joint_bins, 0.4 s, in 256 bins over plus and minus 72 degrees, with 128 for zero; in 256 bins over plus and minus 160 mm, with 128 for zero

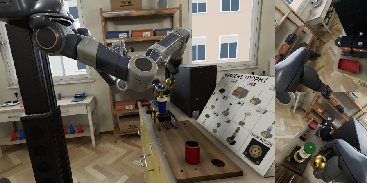R joints 10 67 -48 65 77 -89 -46, 539 18 239, 0 -1 -100, 1 100 -1, 39, tips 15 19 124, 24 73 125, 6 72 125, -10 42 56, -22 42 51. L joints 8 39 34 123 -24 -116 -17, 375 429 260, 0 0 -100, -72 -69 0, 96, tips 15 12 123, 21 -106 124, 4 -106 125, -13 -107 122, -28 -104 102. Torso joints 710. Base. Camera 287 -770 361, 9 98 -20, 99 -11 -7

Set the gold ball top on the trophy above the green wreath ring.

113 137 130 115 139 117 109 63 128 128 128 128 128 128 128 128 128 127 129 127 128 128 128 128 128 128 128 128 128 128 255 128 128 128 128 128 128 128 128 128 128 128 128 128 128 128 128 128 128 128
